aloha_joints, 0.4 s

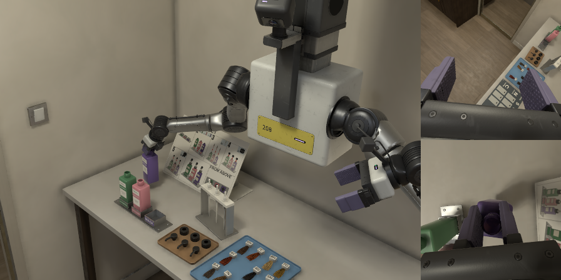R joints -42 23 60 83 27 -54 -140, -27 -780 199, 0 -53 -85, -100 1 0, 26. L joints 21 58 23 125 -70 88 -14, 389 354 687, 43 -75 -51, -86 -51 3, 94. Torso joints 671. Base. Camera 1307 767 1313, -66 -59 -46, -67 75 1
[0.365, 1.010, 0.405, 2.174, -1.223, 1.538, -0.248, 1.00, -0.741, 0.404, 1.045, 1.447, 0.473, -0.941, -2.436, 0.28, 0.671, 0.000, 0.000, 0.000]

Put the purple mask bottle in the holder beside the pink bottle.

[0.365, 1.009, 0.404, 2.174, -1.223, 1.537, -0.249, 1.00, -0.829, 0.168, 1.020, 1.824, 0.389, -1.014, -2.399, 0.24, 0.672, 0.000, 0.000, 0.000]
